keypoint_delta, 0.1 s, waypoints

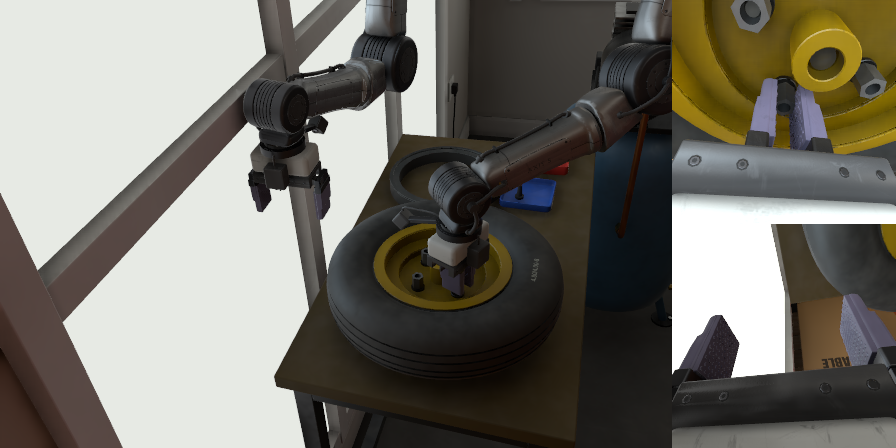R -127 585 870, 0 100 0, 94 0 -33, 94. L 131 723 811, 0 100 0, 70 0 71, 16. Camera 837, -6 59 81, 100 10 0

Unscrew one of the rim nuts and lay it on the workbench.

R500500500 L501500501479500493520500505
